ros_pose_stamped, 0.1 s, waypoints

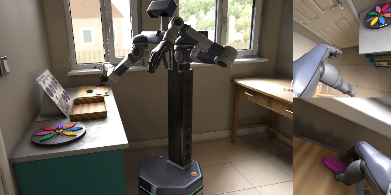R 60 -844 26, 22 -16 -96, -59 -80 0, 19, tips 15 23 124, 15 70 125, 6 43 67, -10 40 60, -21 39 54. L 394 297 344, 0 0 -100, -100 0 0, 96, tips 15 12 123, 21 -106 124, 4 -106 125, -13 -107 122, -28 -104 102. Base. Camera 1234 1152 547, -63 -72 -28, -74 67 -4
right_pose: {position: {x: 0.0599, y: -0.8438, z: 0.0257}, orientation: {x: 0.940, y: -0.310, z: 0.132, w: 0.044}}
right_gripper: {position: 0.0188}
right_thumb: {thumb_x: 0.0153, thumb_y: 0.0226, thumb_z: 0.1240}
right_index: {index_x: 0.0146, index_y: 0.0698, index_z: 0.1251}
right_middle: {middle_x: 0.0062, middle_y: 0.0431, middle_z: 0.0672}
right_ring: {ring_x: -0.0096, ring_y: 0.0397, ring_z: 0.0600}
right_little: {little_x: -0.0209, little_y: 0.0393, little_z: 0.0542}
left_pose: {position: {x: 0.3944, y: 0.2966, z: 0.3435}, orientation: {x: 0.707, y: -0.707, z: 0.000, w: 0.000}}
left_gripper: {position: 0.0960}
left_thumb: {thumb_x: 0.0151, thumb_y: 0.0120, thumb_z: 0.1231}
left_index: {index_x: 0.0211, index_y: -0.1057, index_z: 0.1242}
left_middle: {middle_x: 0.0040, middle_y: -0.1062, middle_z: 0.1253}
left_ring: {ring_x: -0.0125, ring_y: -0.1069, ring_z: 0.1215}
left_little: {little_x: -0.0281, little_y: -0.1044, little_z: 0.1022}
base: {forward: 0.0000, left: 0.0000, turn_left: 0.000}

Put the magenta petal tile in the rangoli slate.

right_pose: {position: {x: 0.0605, y: -0.8433, z: 0.0319}, orientation: {x: 0.942, y: -0.306, z: 0.132, w: 0.045}}
right_gripper: {position: 0.0042}
right_thumb: {thumb_x: 0.0163, thumb_y: 0.0381, thumb_z: 0.1202}
right_index: {index_x: 0.0168, index_y: 0.0538, index_z: 0.1213}
right_middle: {middle_x: 0.0062, middle_y: 0.0432, middle_z: 0.0646}
right_ring: {ring_x: -0.0096, ring_y: 0.0407, ring_z: 0.0575}
right_little: {little_x: -0.0208, little_y: 0.0400, little_z: 0.0525}
left_pose: {position: {x: 0.3943, y: 0.2973, z: 0.3433}, orientation: {x: 0.707, y: -0.707, z: 0.000, w: 0.000}}
base: {forward: -0.0001, left: 0.0001, turn_left: 0.000}
